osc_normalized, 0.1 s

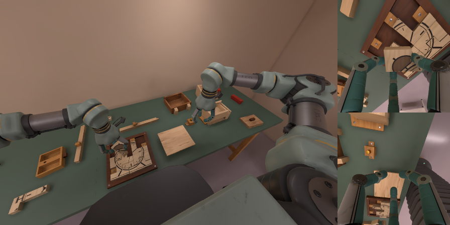R 405 -347 170, 0 0 -100, -93 37 0, 39, tips 0 -25 146, 20 11 147, -30 17 147. L 454 100 102, 0 2 -100, -41 -91 -1, 46, tips 0 48 146, 25 -14 147, -15 -10 148. Base. Camera 101 -33 606, 66 -28 -70, -39 -92 0

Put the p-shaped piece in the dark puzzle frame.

[0.000, -0.002, -0.001, 0.000, 0.000, 0.000, 0.46, 0.000, 0.000, 0.000, 0.000, 0.000, 0.000, 0.000, 0.000, 0.000, 0.076, -0.137, -0.025, 0.004, 0.001, -0.218, 0.56, 0.000, 0.000, 0.000, 0.000, 0.000, 0.000, 0.000, 0.000, 0.000, 0.000, 0.000, 0.000]
